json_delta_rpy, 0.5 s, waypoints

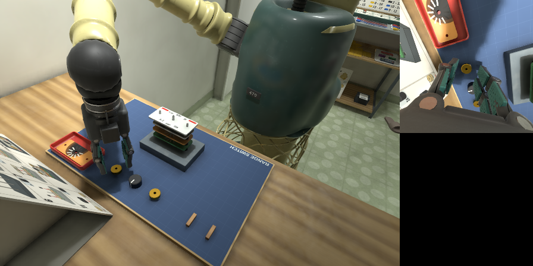R 756 -32 862, 0 0 -100, -93 37 0, 44. Camera 927 346 1291, -59 -47 -65, -68 73 10

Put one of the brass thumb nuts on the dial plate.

{"arm": {"position": {"x": -0.6, "y": -2.2, "z": -28.2}, "rotation": {"roll": -0.2, "pitch": -0.3, "yaw": 0.1}, "grip": 0.30}}
